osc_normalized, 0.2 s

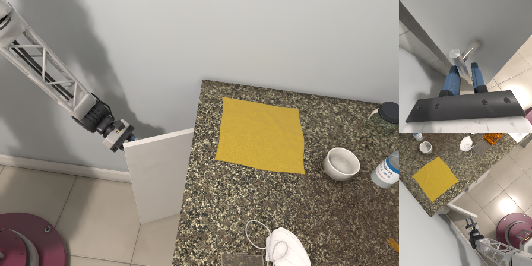R 573 361 609, 83 -28 -48, -32 -95 0, 26. Camera 793 -191 1459, -1 61 -79, 99 12 7

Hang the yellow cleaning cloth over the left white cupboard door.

[-0.163, -0.039, 0.100, 0.007, 0.035, 0.126, 0.07]
